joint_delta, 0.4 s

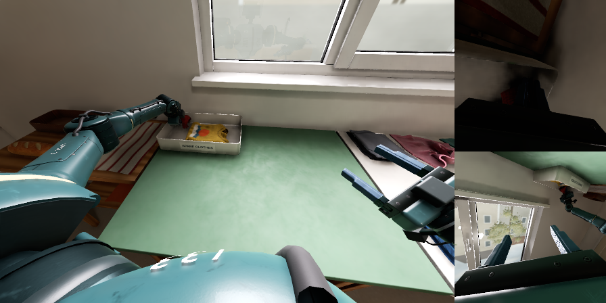R joints 15 80 -30 136 129 4 100, 431 -161 236, 68 73 0, -67 62 -42, 81. L joints 74 48 -80 45 64 -42 120, 685 543 51, 61 27 -74, 68 29 67, 11. Torso joints 320. Base. Head 22 42. Camera 107 31 475, 69 28 -67, 38 -93 0

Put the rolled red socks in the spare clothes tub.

L488512498526485506527497 B500500500 E499500
